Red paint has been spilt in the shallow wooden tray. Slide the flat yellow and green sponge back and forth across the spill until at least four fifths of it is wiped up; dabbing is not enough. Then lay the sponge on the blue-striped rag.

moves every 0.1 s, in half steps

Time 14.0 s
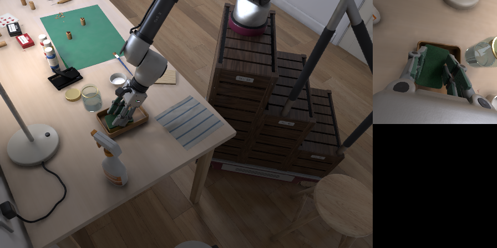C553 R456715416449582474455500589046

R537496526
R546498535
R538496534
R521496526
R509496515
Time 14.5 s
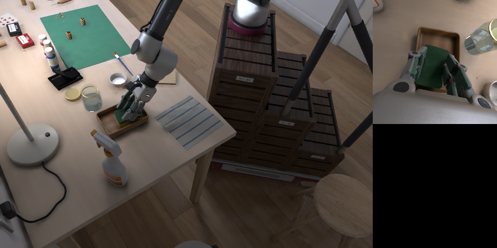C553 R463715423449582473454500589046

R504498506
hold
hold
hold
hold
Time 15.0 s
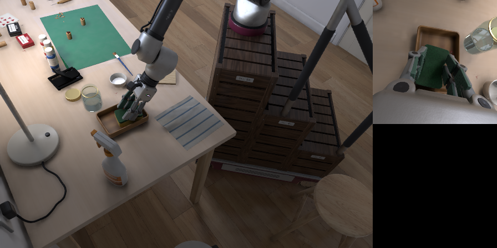C553 R464715423449582474455500589046

hold
hold
hold
hold
R504474502
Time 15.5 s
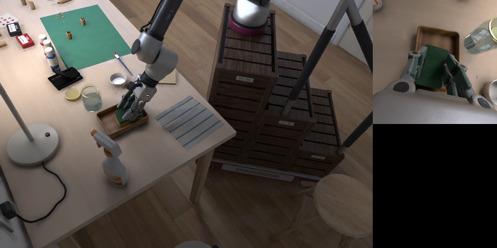C553 R464715423449582474455500589046

R512450503
R536430502
R566428504
R594442503
R609464505
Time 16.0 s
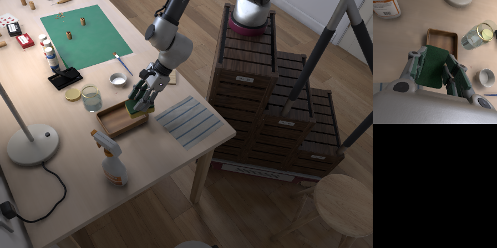C553 R478701424448581474455500589046

R618486505501500498500
R617498506
R619508507
R617516506
R615530506
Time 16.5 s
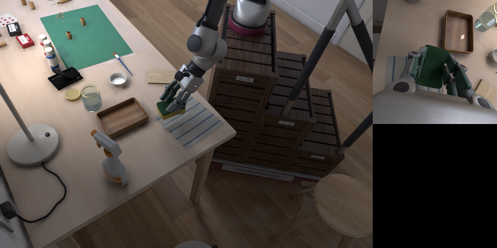C553 R506702425449582474455500589046

R606540506
R585554506
R557560505
R530552502
R514534502
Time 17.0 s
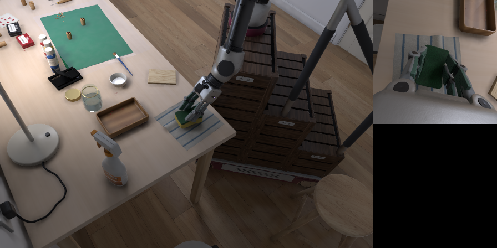C553 R521715425449582474455500589046

R504516502
hold
hold
hold
R502498501500500500540
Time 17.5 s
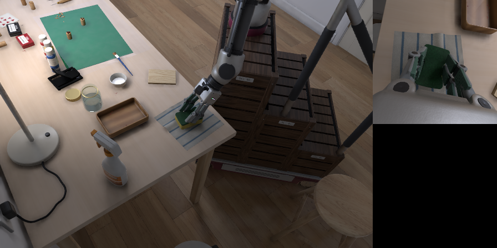C553 R521717425449582474455500589046

R502498501500500500540
R502498501500500500540
R502498501500500500540
R502498501500500500540
R501496503500500500534
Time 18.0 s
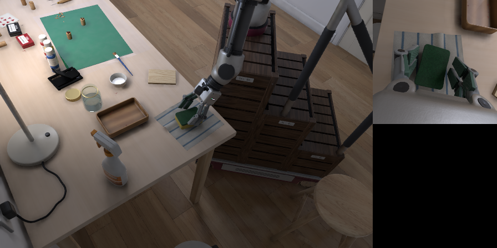C553 R521717425449582474455500589086

hold
hold
R504488502500500500503
R506470502
R511446505500500500508
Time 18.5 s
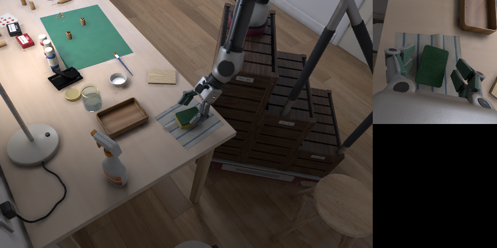C553 R522713426449582474455500589096

R518420510
R526408515500500500508
R532408518
R533420519500500500505
R530432515
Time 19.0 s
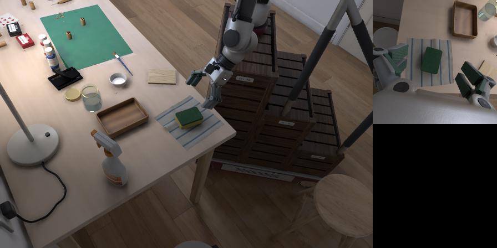C553 R528693429449582474455500589112

R523452512
R513474505
hold
hold
hold
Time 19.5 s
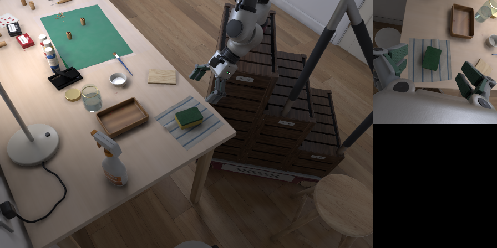C553 R530689430449582474455500589112

hold
hold
hold
hold
hold
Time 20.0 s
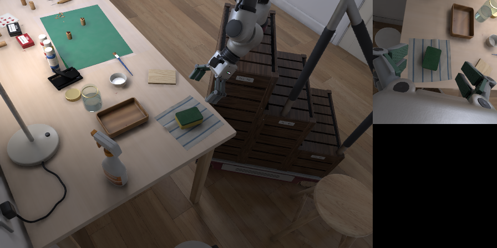C553 R530689430449582474455500589112

hold
hold
hold
hold
hold
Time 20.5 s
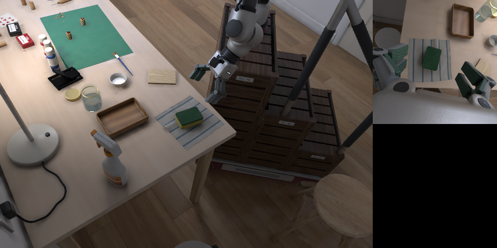C553 R530689430449582474455500589112

done
